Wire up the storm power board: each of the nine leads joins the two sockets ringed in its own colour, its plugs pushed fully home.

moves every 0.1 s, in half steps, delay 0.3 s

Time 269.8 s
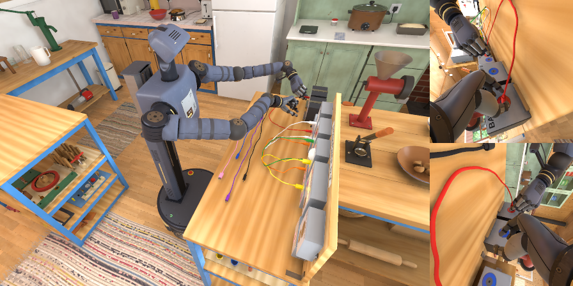C545 R602694497576557469538500593012t516528624i515566625m507544574r490540566l478539559e514656423 L625694536575559471536500593012t516472624i515434626m507457574r490460566l478461559e523669571

Lt499499500i500503500
L500500498t499496500i500506500
Li501506500
L500500498500500502500t500496500i501506500
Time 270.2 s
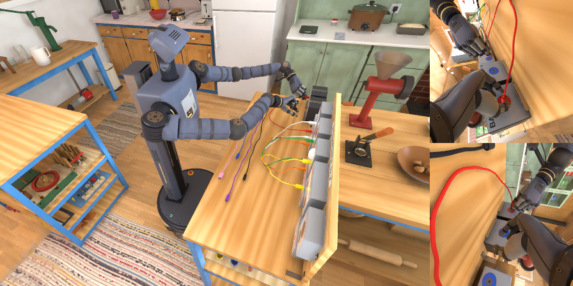C545 R602694497576557469538500593012t516528624i515566625m507544574r490540566l478539559e514656423 L625694536577557472535500594012t516472624i515434626m507457574r490460566l478461559e521670572

Lt500496500i501506500
Lt500496500i500506500
L500500500t500499500i500503499
Lt501493498i502508497m500500499r500500499l501500499
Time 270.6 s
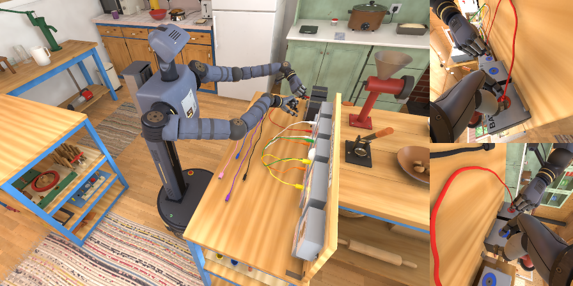C545 R602694497576557469538500593012t516528624i515566625m507544574r490540566l478539559e514656423 L625694536577558472535500594004t515468624i516441626m507457574r490460566l478461559e521670572

Lt502486495i503514494m500500497r500500497l501500497
Lt502483494i503517493
Lm500500497r500500497l501500497
Lt501483494i502517493m500500497r500500497l501499497
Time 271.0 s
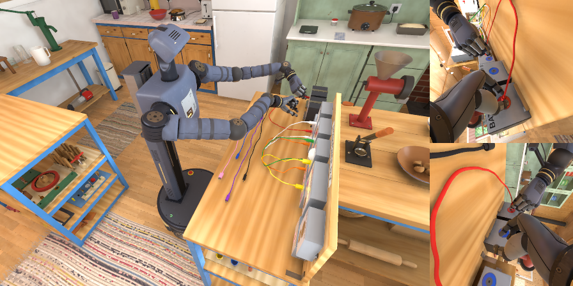C545 R602694497576557469538500593012t516528624i515566625m507544574r490540566l478539559e514656423 L625694536577558472535500594002t515467624i516443626m507457573r490460566l479461559e521669572

L500500500500502500500t502480492i503521491m500500497
L510500498500512500500t504469486i506531484m500500497r500500497l500500498
L518502496500520498500t505466484i507534481m500500497l500500498
L519500492500514498500m500500497r500499497
